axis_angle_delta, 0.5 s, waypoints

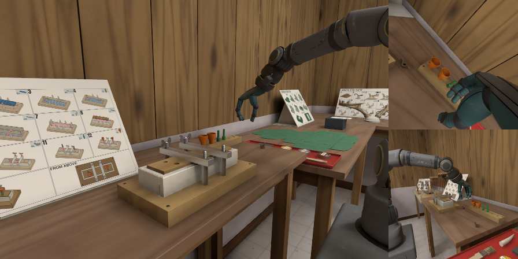R 479 -99 133, 0 1 -100, 100 1 0, 27, tips 12 20 105, 20 59 105, 5 59 105. Base. Camera 90 598 238, 66 -72 -18, -74 -67 -1

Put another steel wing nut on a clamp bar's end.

position: -0.9 -11.6 -6.1; rotation: -0.81 -0.07 -0.58 0.3; gripper: 2.8; thumb: 0.0 -0.1 0.0; index: 0.0 0.1 0.0; middle: 0.0 0.0 0.0
base: 0.0 0.0 0.0
